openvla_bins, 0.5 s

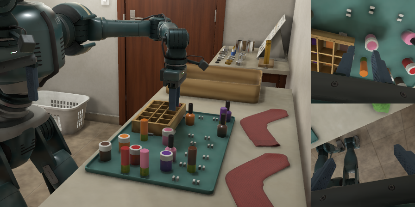R -293 -1 737, -2 94 33, -46 29 -84, 110. L 59 3 1152, -2 94 34, -30 32 -90, 32. Base. Camera 520, 2 -94 -33

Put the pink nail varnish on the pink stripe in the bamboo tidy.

128 128 128 128 128 128 255 119 166 52 128 128 128 74 128 128 128
